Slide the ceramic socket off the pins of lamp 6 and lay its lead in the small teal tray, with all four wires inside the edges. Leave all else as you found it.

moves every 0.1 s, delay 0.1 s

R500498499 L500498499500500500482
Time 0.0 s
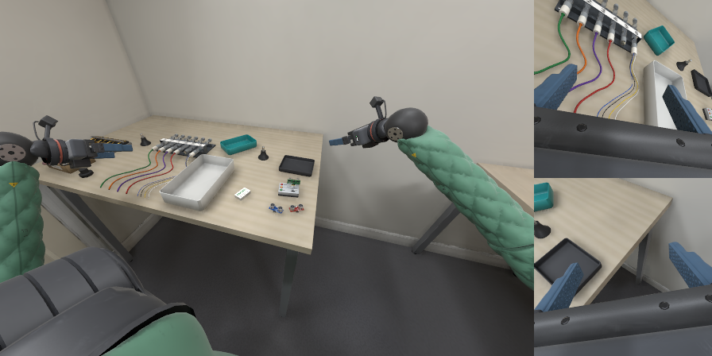C538 R572570406467551579588486545110e659603278 L381571380545543578588462470110e355651267

L503497501500500501500
L507495505500500502460
R501499498 L515490512500500505469
L522484519500500508464
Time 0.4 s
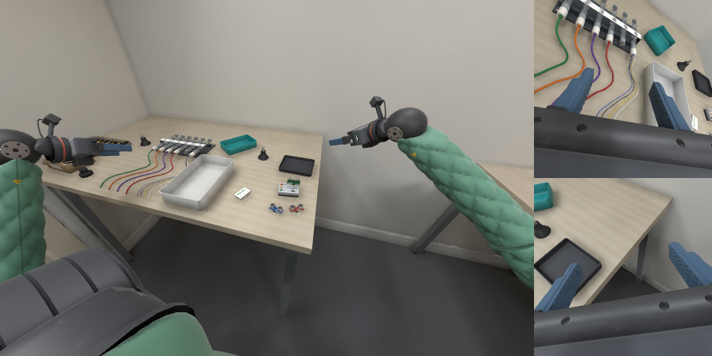C538 R572570406467551579588486545110e660603278 L384569383544545578589465470061e353648270

L529482525501499510500
L531484528501499510491
L531491528500499510500
L531499528500500511500
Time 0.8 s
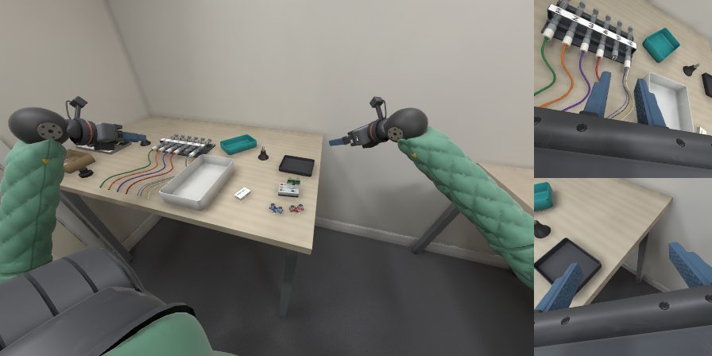C538 R572570406467551579588486545110e659603278 L396564395536551578593478471031e343635282

L531511527500500511500
L530520526501499510500
R500498499 L528525524501499509500e491481511
L526526523501500509500e491480511
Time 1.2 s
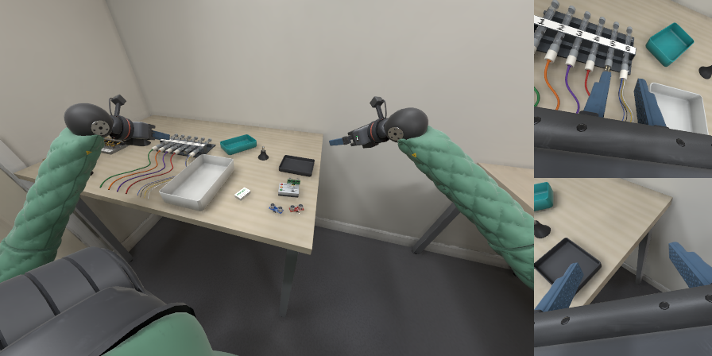C538 R572570406467551579588486545110e659603278 L409571406527555579596492472031e338625288

L521522518500500507500
L515515512500500505500
L508507506
hold
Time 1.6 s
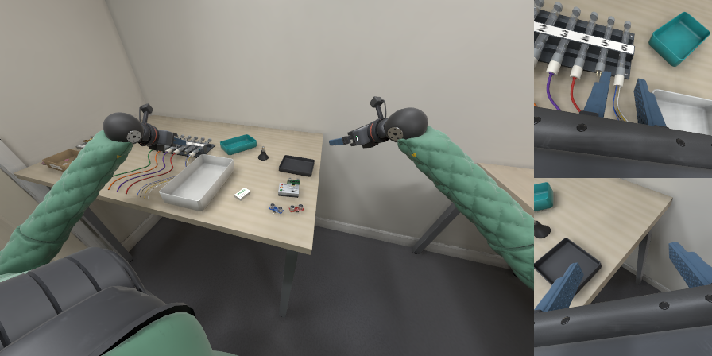C538 R571570406467551579588486545110e659603277 L415579412523558578596500472031e336621292

L500499499
hold
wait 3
L501496497
hold
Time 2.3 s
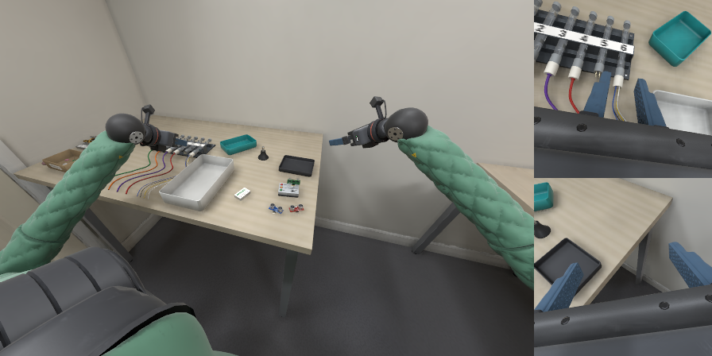C538 R571570406467551579588486545110e659603278 L415579413523557578596500472031e337621292

hold
hold
L501503501
L501508504
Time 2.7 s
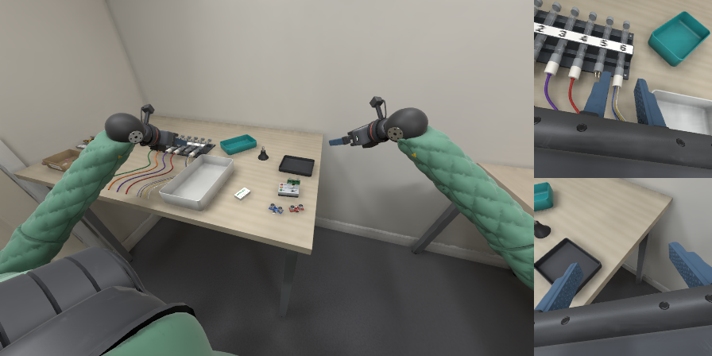C538 R571570406467551579588486545110e659603278 L416579412523557578596500472031e337621292

L503517509
L504524513
L505528514500499500500e501502500
L504527514e500501500
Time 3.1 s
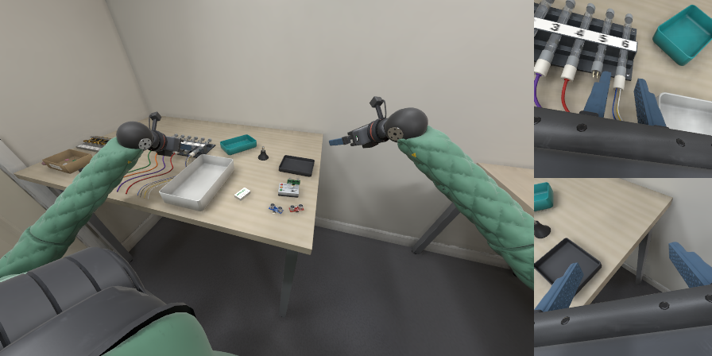C538 R571570406467551579588486545110e659603278 L417589418523558578596500472031e337623291

L504521511
L503516508
L502510505
L501505502
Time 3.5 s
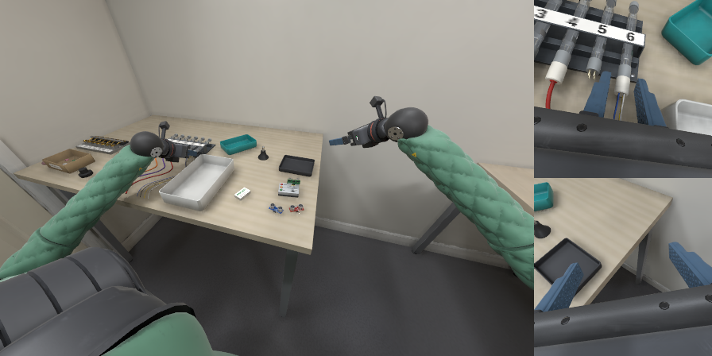C538 R571570406467551579588486545110e659603278 L418597422523558579596500473031e338624290

L501501500
hold
L500498499
L500497499501500500469
hold
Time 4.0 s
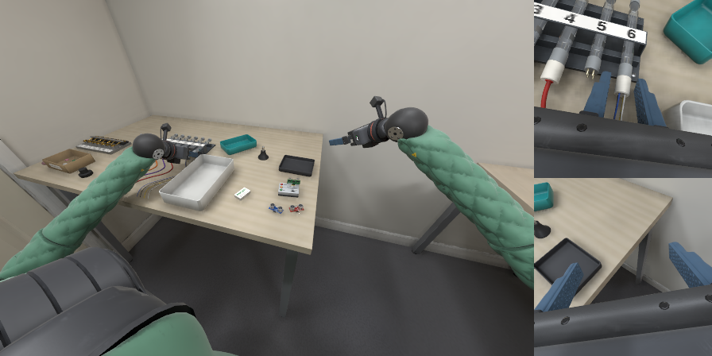C538 R571570406467551579588486545110e659603278 L418598423523558579596500473031e338624290

hold
hold
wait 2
L500498497
L499498495
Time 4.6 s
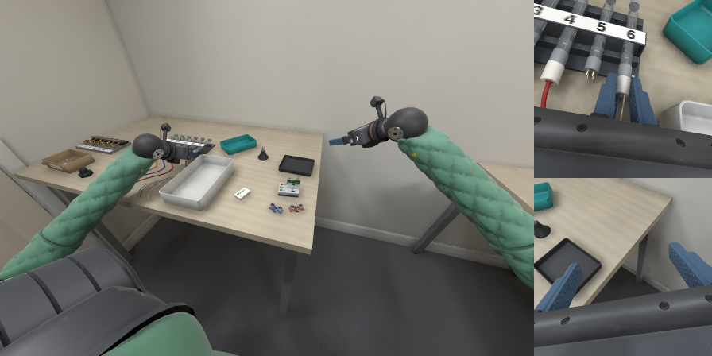C538 R571570406467551579588486545110e659603278 L418598422523557579596500473017e338625290

L498498492
L498498490499500501500
L497498488
R501498498 L497498488
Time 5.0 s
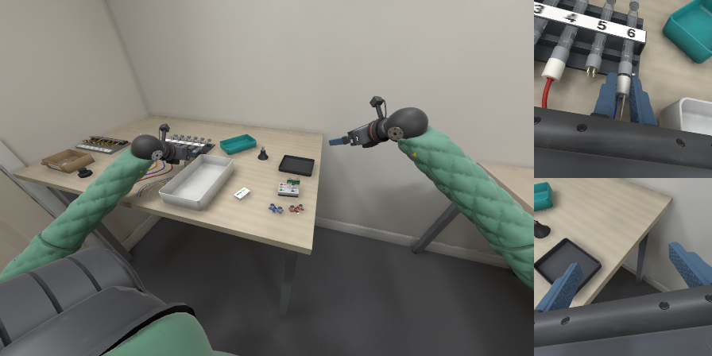C538 R571570405467551579588486545110e659603277 L417598420522557579596500473017e338626287

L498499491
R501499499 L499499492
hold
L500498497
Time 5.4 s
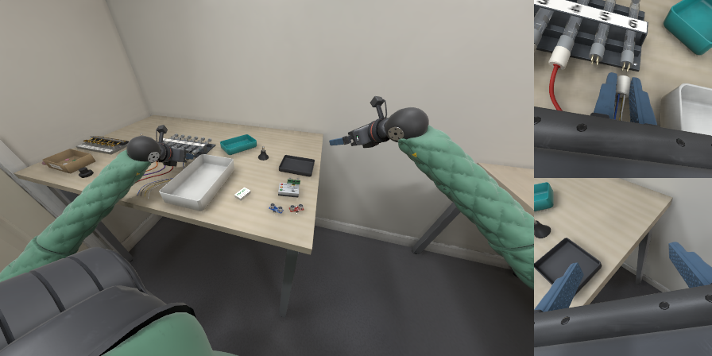C538 R571570406467551579588486545110e659603278 L417598417522558579596500472017e339627285

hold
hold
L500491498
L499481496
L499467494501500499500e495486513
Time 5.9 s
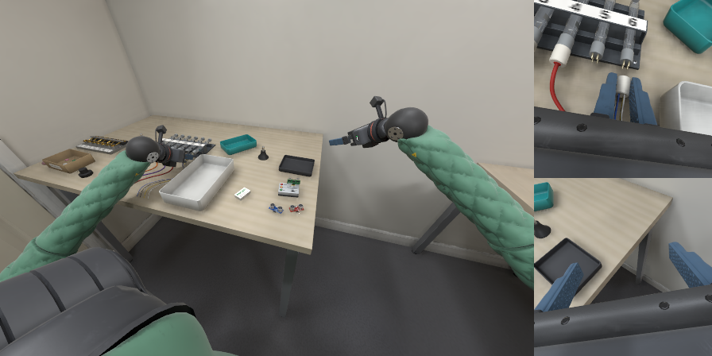C538 R571570406467551579588486545110e659603278 L416596416522558579596500473017e338626286

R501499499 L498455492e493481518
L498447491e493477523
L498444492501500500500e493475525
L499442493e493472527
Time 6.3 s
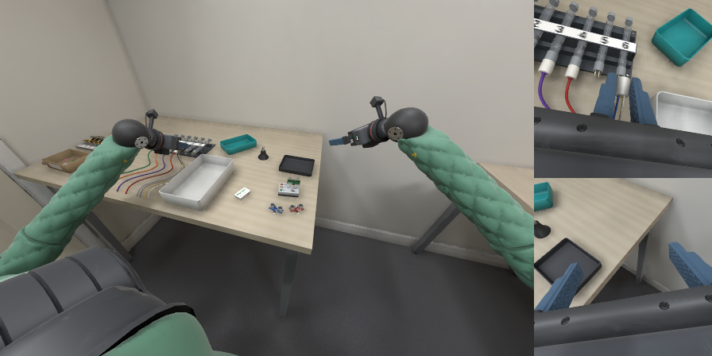C538 R572570406467551579588486545110e660603277 L415578414523557579596500473017e336618294

L499442494501500500500e493470528
L500441497502500500500e493466529
L500443498502500499500e494464527
L501443499502500499500e494462526
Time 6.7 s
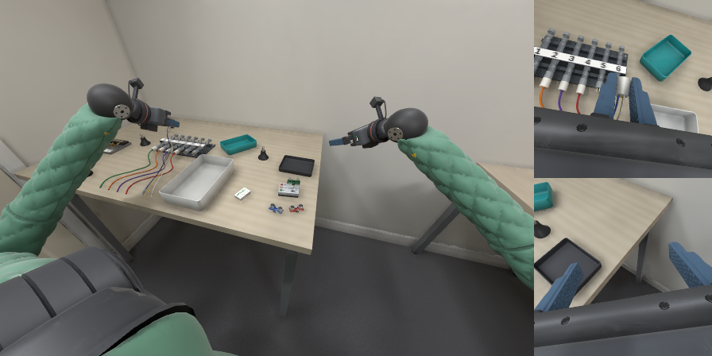C538 R572570406467551579588486545110e660603277 L415554412523555580596500473017e333605305

L500443500502500500500
L501444500502500500500
L501447500502500499500
L501461500
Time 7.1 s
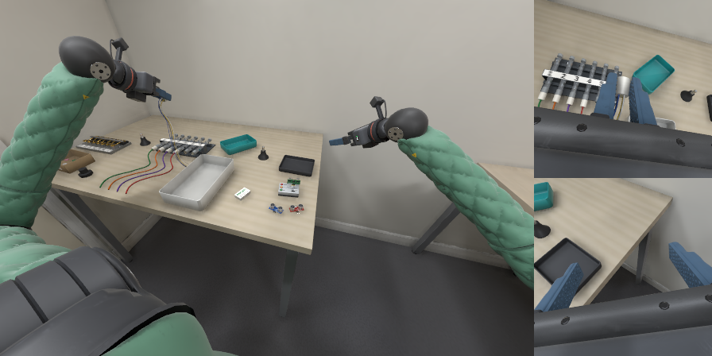C538 R572570406467551579588486545110e660603277 L415531412524553582596500472017e332589315

L500474500502500500500
L500487499
hold
hold
